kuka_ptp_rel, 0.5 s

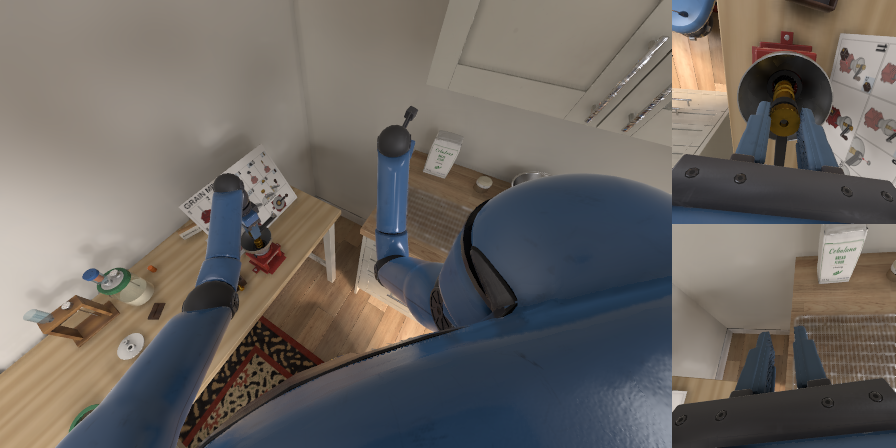R joints 25 25 120 -19 -96 -166, 565 -538 414, 49 -59 -64, -76 -65 0, 23. L joints -21 46 55 1 -99 -46, 654 -25 204, 0 0 -100, 93 38 0, 30. Torso joints 814. Base. Camera 110 -64 893, 51 -28 -82, -49 -87 -1

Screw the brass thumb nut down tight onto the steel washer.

L: PTP_REL {A1 -0.03, A2 -0.08, A3 0.12, A4 -0.06, A5 -0.01, A6 -34.04}
L: GRIP(20.1)
